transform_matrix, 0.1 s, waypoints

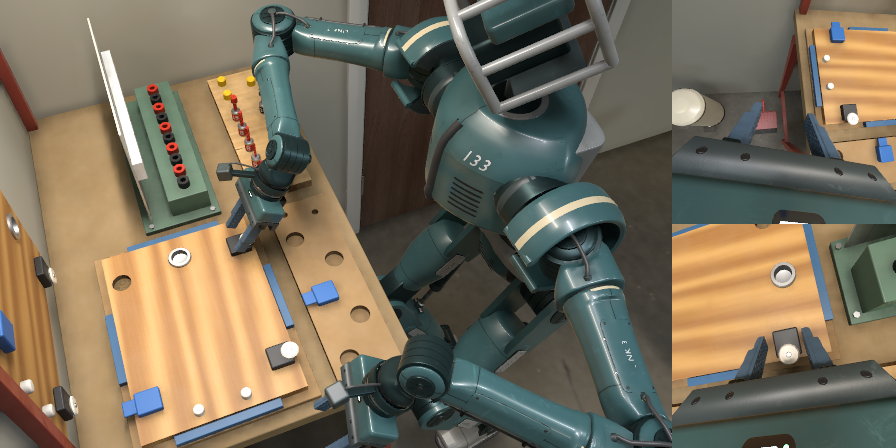R 484 -121 57, 54 0 -84, 0 -100 0, 49. L 470 319 151, 58 -15 -80, -26 -97 -1, 60. Base. Camera 576 644 1079, -21 -56 -80, -93 36 0
right matrix: 0.843 0.002 0.537 0.484 0.001 -1.000 0.001 -0.121 0.537 0.000 -0.843 0.057; gripper: 0.049
left matrix: 0.773 -0.259 0.578 0.470 -0.214 -0.966 -0.147 0.319 0.597 -0.010 -0.802 0.151; gripper: 0.060
base: 0.000 0.000 0.000

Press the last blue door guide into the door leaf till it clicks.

right matrix: 0.847 0.002 0.531 0.473 0.003 -1.000 -0.002 -0.106 0.531 0.003 -0.847 0.069; gripper: 0.053
left matrix: 0.770 -0.264 0.580 0.470 -0.217 -0.964 -0.151 0.319 0.600 -0.010 -0.800 0.151
